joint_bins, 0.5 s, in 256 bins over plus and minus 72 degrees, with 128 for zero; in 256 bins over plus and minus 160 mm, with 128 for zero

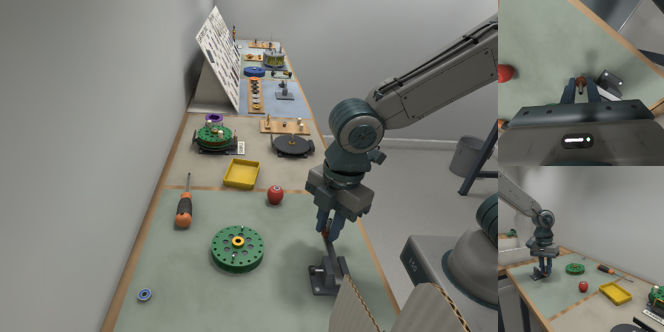R joints 2 5 2 122 0 53 -37, 433 0 918, 0 0 -100, -61 80 0, 20. Torso joints 400. Camera 615 439 1348, -4 -83 -55, -100 1 6

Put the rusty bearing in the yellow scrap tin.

127 127 127 128 129 129 151 23 128
